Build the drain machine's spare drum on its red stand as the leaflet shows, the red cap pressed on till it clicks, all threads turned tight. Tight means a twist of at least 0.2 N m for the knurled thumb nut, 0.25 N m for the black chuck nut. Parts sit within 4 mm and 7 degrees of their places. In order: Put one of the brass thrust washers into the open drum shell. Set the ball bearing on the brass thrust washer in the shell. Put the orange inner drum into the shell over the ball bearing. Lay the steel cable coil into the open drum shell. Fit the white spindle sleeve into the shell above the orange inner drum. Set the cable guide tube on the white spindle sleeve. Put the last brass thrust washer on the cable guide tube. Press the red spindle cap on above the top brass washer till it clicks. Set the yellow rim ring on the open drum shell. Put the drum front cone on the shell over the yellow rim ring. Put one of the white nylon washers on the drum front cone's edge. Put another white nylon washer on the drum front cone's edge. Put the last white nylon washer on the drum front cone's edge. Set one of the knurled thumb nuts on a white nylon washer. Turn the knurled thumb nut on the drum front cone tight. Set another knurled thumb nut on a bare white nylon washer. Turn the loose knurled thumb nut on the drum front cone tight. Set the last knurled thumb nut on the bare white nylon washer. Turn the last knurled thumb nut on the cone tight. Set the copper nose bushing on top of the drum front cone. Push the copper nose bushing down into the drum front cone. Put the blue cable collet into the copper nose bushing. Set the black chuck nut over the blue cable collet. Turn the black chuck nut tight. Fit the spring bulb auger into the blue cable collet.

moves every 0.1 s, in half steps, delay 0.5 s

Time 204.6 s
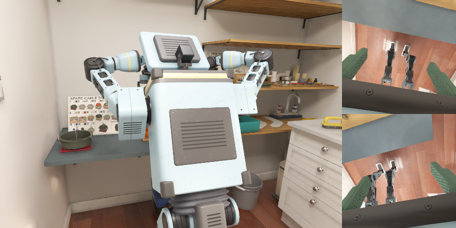C515 R565558591500600501596500527110e625500541 L471556558501600501596499527110e407516516

hold
R500494500 L500494500e500504504
R501478498502500501500e499478493 L501480498502500501500e500508511
R501460498e497456488 L501462498e501502513
R499448497502500501500e493444486 L502448496502500501500e505488509
R499440497502500501500e491442485 L502438496502500501500e510480507
R501448498e493448486 L501448498e510478502
R501456498e494452489 L500456500e509474495
R501462498500500500500e493454490 L500462500502500501500e508472493
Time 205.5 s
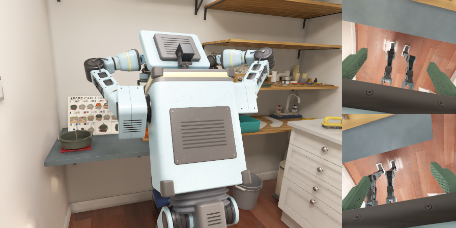C515 R565555591499600501596500527110e625498541 L471553558500600501596499527110e407517517

R501460498e494452489 L501462498e509472489
R501458498e491450487 L501458498e514472489
R499460502e488452488 L502460501e517474486
R498472504e484460493 L501472503498500499500e520482485
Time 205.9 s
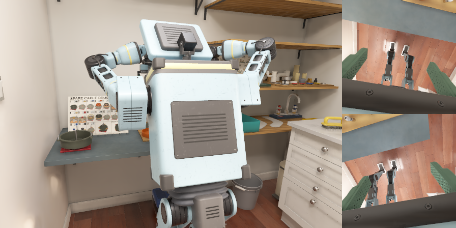C515 R565543590499600503596501527110e623486537 L471540557500600502596499527110e409513518

R499486506498500499500e480470495 L498486505496500498500e521492483
R499504508496500498500 L497504507495500498500e515514496
R498512505496500498500 L499510506e506520505
L498512504
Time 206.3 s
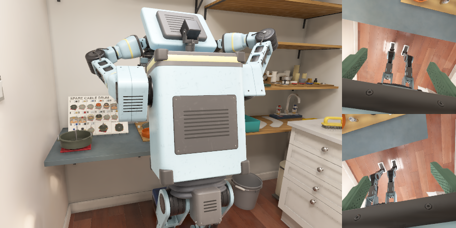C515 R565533590499600503596501527110e622475535 L471531557500600504596499527110e411506516

hold
hold
R508508486e522514501 L502496496
R515524481e539528502
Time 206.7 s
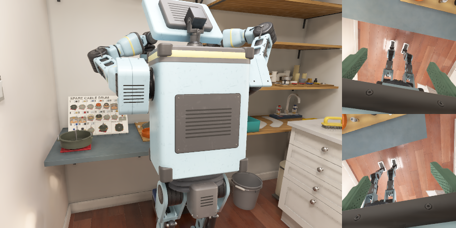C515 R565532591500600501596500527110e618469533 L471529558501600500596499528110e416504513

R526538472e555540500
R534548463e561542492
R541556453e565538481
R544566445
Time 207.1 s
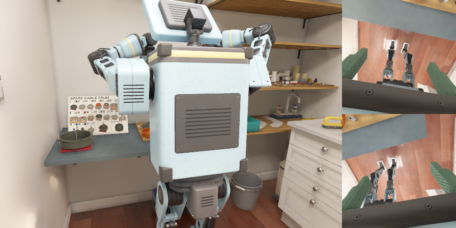C515 R565532591500600501596500527110e617469535 L470529558501600501596499528110e415507514

R545570444
R546568446
R541560453
R533548460
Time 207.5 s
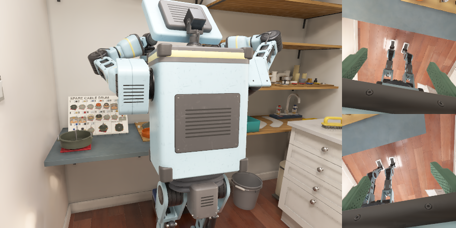C515 R571541584500600501596500526110e628477534 L471529559501600501596499528110e415507514

R521532472
R513522482
R506512492
hold
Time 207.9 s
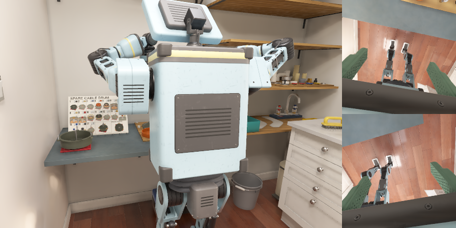C515 R581556572500600501596500526110e641486528 L471530558501600501596499528110e416507514

hold
hold
B505498495
B515493487
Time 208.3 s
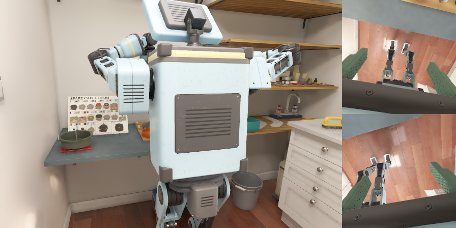C515 R585563567500600501596500526110e648492525 L471529558501600501596499528110e416506514

B526488477
B536483469
R503504508 B544479461
L502500505499500502500 B550475455
L502498501 B555473451
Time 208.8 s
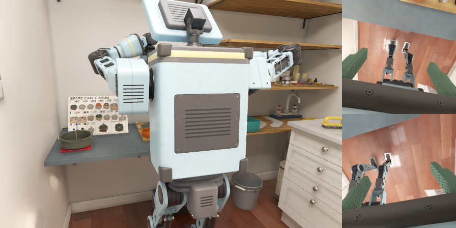C515 R586563567500600501597500526110e648493525 L471529559501600501596499527110e416507515

B558471448
B559471447
B559471447
B556472450
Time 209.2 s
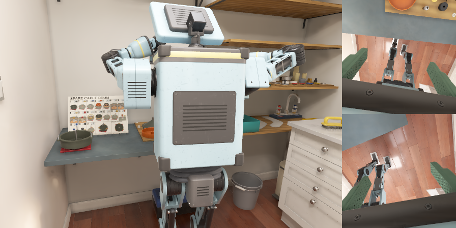C515 R600563578500600501599500516110e656493529 L485529583501600501599499517110e424507540

B552474453
B545478459
B537482467
B528486475
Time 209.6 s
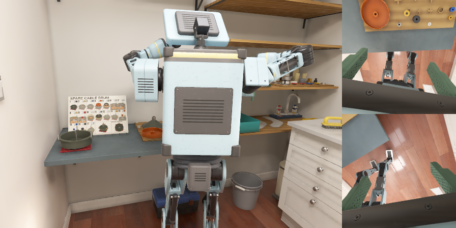C515 R623563593500600501600500500110e671493535 L510529615500600500600500501110e443506581

B518492484
B508497492
hold
hold
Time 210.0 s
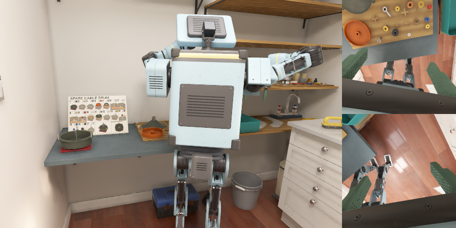C515 R644564602500600500599500487110e684493538 L536530639500600500599500488110e465506616

hold
hold
hold
hold
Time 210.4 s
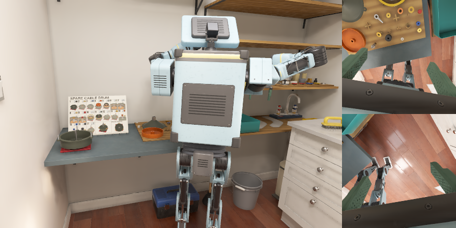C515 R651564604500600500598500482110e690493538 L544529646500600500599500484110e475506629

hold
L502514504500500502460e498494498
L508532512500500502460e498490498
L514552522500504502460e498492498
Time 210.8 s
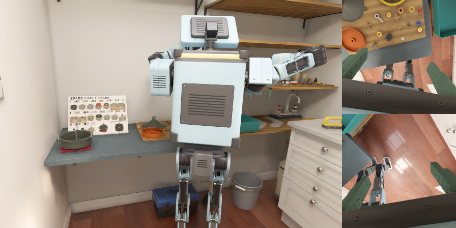C515 R651563603500600501598500483110e689493538 L544529645501600500599500484110e475506628

L517568528500508500461e502494498
L519582532500512500500e508508502
L523590536502516500500e516530510
L525598535500518500500e522546514
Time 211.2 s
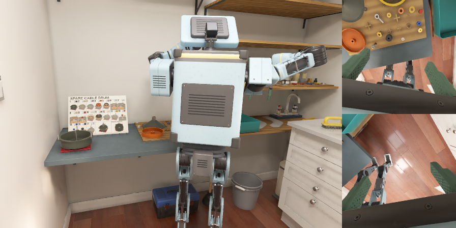C515 R651563603500600501598500483110e689493538 L544531646500600500599500484095e475506628

L525596537500520500500e524550512
L525592536502520498500e526548509
L523596534502520498500
L521598532500520500500
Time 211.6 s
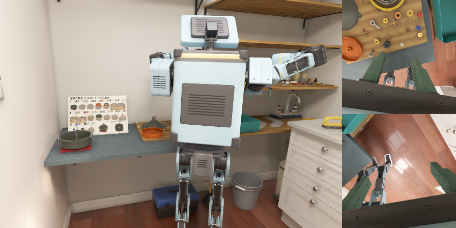C515 R651563603500600501598500483110e689493538 L548547652499600500597501477049e476505628

L519596530500522500500
L519598526500522500500
L516600524502520500500
L514600520502520500500
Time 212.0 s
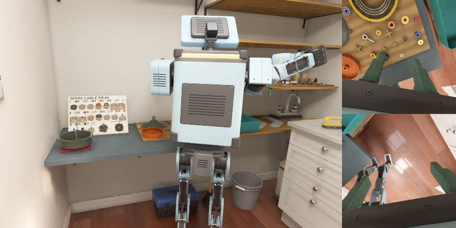C515 R651563604500600501598500483110e690493538 L553568660499600501593501463049e481515631

L510600518500518500500
L508602516500516500500
L506600512502516498500
L504588506502512498500
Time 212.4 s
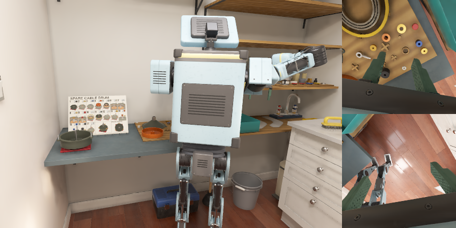C515 R651563604500600501598500483110e690493538 L558589666499600500586501449049e488527632

L502574504500508500500e524532490
L502554502e520522492
L500534502e510516494
L500514500
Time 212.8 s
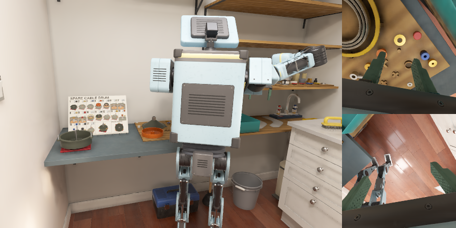C515 R651563604500600501598500483110e690493538 L560611670499600500578501438049e495540630

L500504500
hold
hold
L500512500
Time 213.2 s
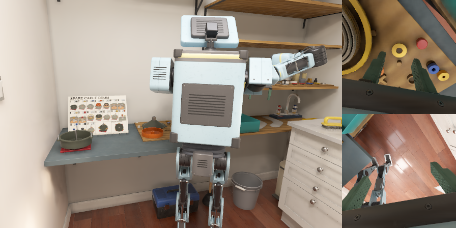C515 R651563604500600501598500483110e690493538 L560626670499600500575501434049e500548628

L500524500
L500534498500500498500
L502534500
L500528500
L500518500
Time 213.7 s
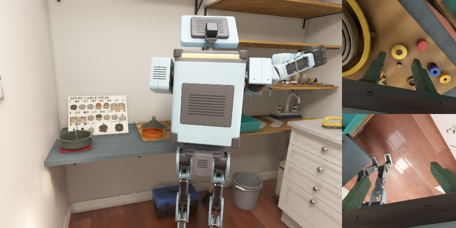C515 R651563604500600501598500483110e690493538 L560627670499600500575501434049e501549627

L500510500
hold
hold
L500500500500500500480
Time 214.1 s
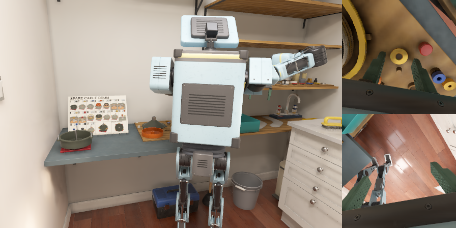C515 R651563604500600501598500483110e690493538 L560634670500600500575500434049e503553626

hold
hold
hold
hold
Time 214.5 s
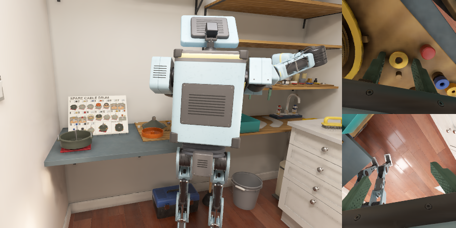C515 R651563604500600501598500483110e690493538 L560636670500600500575500434049e504554625

L500500500500500500495
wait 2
L498482500
L492462496
L472446487
L449442473
L427444463498500500500e396460512
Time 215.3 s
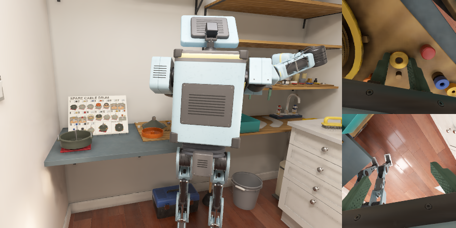C515 R651563604500600501598500483110e690493538 L560636670500600500575500434033e504554625

L413454456e390462502
L405464450e386470492
L401474446e388476482
L399480446
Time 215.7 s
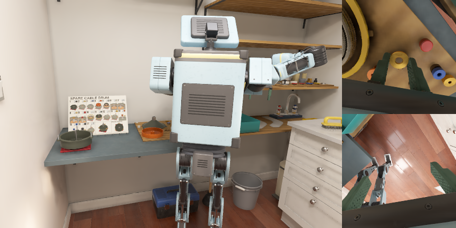C515 R651563604500600501598500483110e690493538 L558629669500600501575501434033e497551627

L399480448
L399484448
L401484448
L401482448498500500500
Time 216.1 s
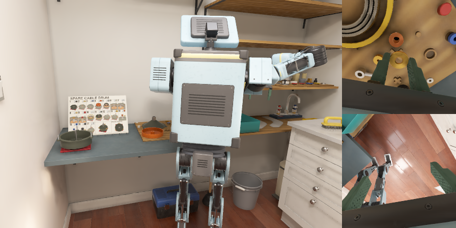C515 R651563604500600501598500483110e689493538 L541619661500600501575501434033e473543628

L401482448
L401484450e417476430
L403484450
L403482450498500500500
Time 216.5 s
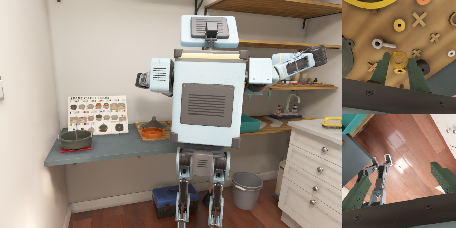C515 R651563604500600501598500483110e689493538 L519614650500600501575501434033e450539621

L401484448
L403484450
L403484450
L403482450
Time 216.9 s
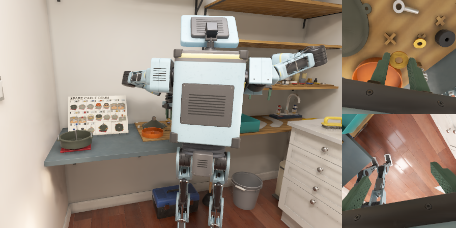C515 R651563604500600501598500483110e689493538 L497611639500600501575500434033e430535607

L403482450
L403484450
L403484450e484482384
L403484452500498500500e492484384
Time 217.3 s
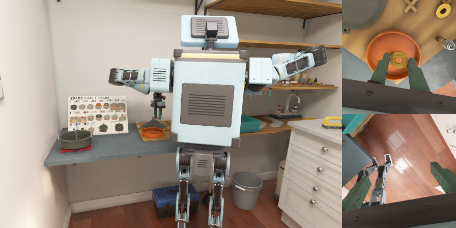C515 R651563604500600501598500483110e689493538 L476607628500600501575500434033e415530586

L403484452e502490392
L401482450
L401484450
L401484452
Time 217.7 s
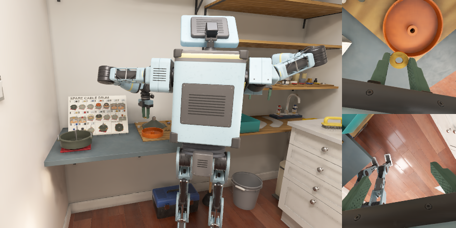C515 R651563604500600501598500483110e689493538 L455603617500600500575500434033e406526561

L401484450e519490428
L401484450e521496436
L401484450e519494446
R500502500 L401484450e517494458
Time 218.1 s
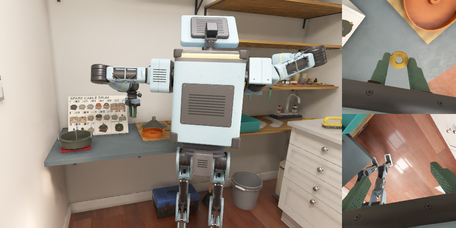C515 R651563603500600501598500483110e690493538 L433600606500600500575500434033e406523537

L401482452e515496464
L401484450e512496476
L401484450e510498482
L401486450e506502490
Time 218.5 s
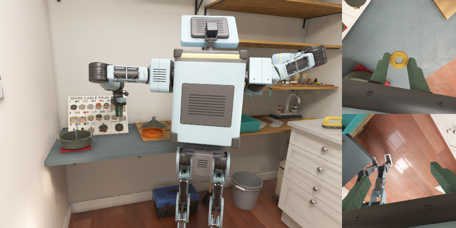C515 R651563604500600501598500483110e689493538 L412596595500600500575500434033e410520520

L399490450
L399496452
L403504452
L417518458
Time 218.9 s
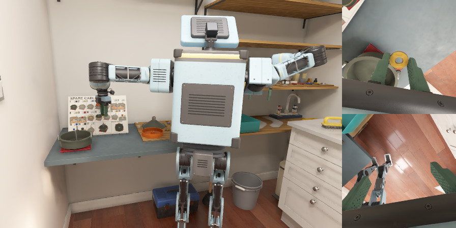C515 R651563604500600500598500483110e689493538 L390592584500600500575500434033e414519513

L435530467
L462534481
L484530494
L496518500
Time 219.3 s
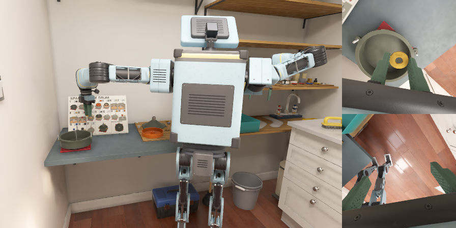C515 R651563604500600501598500483110e690493538 L369590573501600500575500434033e414520513

hold
hold
hold
L500514498
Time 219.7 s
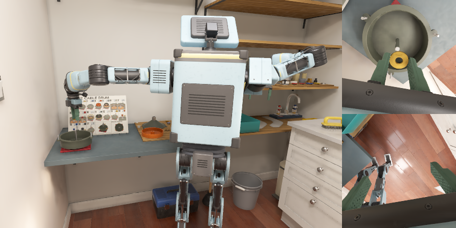C515 R651563604500600501598500483110e690493538 L355595566501600500575500434033e412523517

L498530496
L496544496
L498548498
L500540500
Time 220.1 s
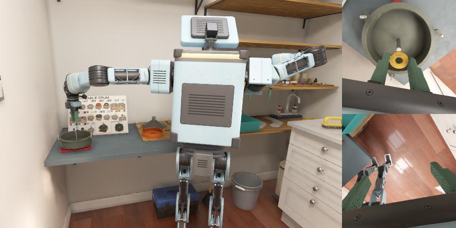C515 R651563604500600501598500483110e690493538 L354598566500600500575500434033e411524518

L500528500
L500514500
hold
hold
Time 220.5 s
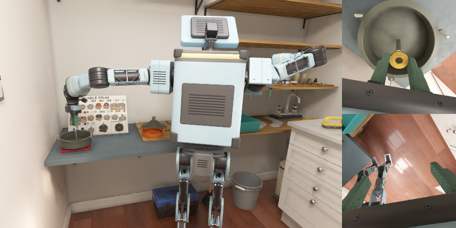C515 R651563604500600501598500483110e690493538 L354605565500600500575500434033e411526519

hold
hold
L500502500
L500506500
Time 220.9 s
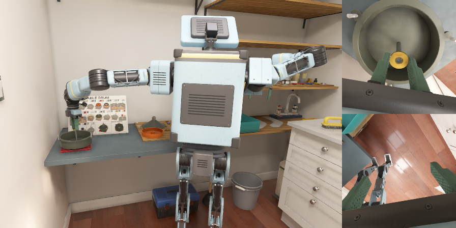C515 R651563604500600501598500483110e690493538 L353610565500600500575500434033e410529520

L500508500
L500510500
L500510500
L500506500
hold
L500500500
hold
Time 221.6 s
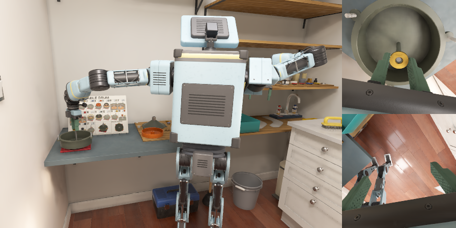C515 R651563604500600501598500483110e690493538 L354611565500600500575500434033e410529520

L500502500
L500514500
L502530500
L500548500
L500560500e498534516
L500562500e500540516
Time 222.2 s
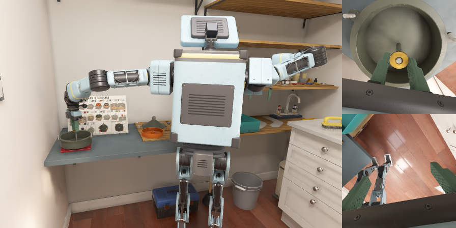C515 R651563604500600501598500483110e690493538 L353613565500600500575500434033e410530521

L500556500e498532520
L500542500500502502500
L500526500
L500512500500500500500
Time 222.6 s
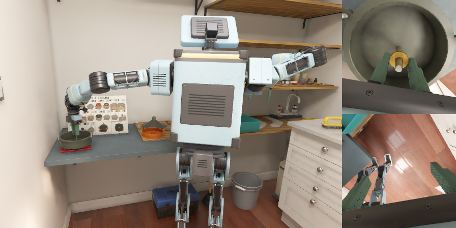C515 R651563604500600501598500483110e690493538 L354620565500600500575500434033e410533523

hold
hold
hold
L500498500500500500511
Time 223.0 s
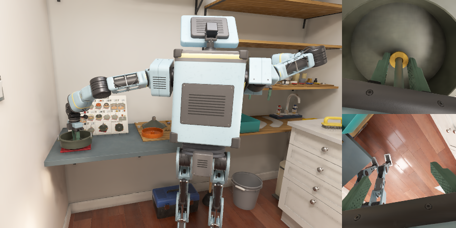C515 R651563604500600500598500483110e690493539 L354631565500600500575500434033e410539526

hold
L500500500
hold
L500492500
L500474500
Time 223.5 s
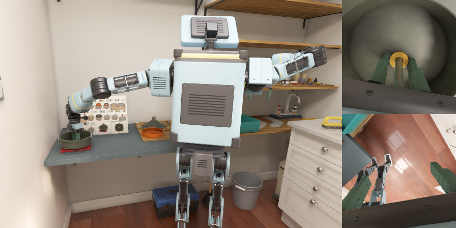C515 R651563604500600501598500483110e690493538 L354632565500600500575500434033e410540527

L502452500
L502432500
L504416502500500500503
L510404508
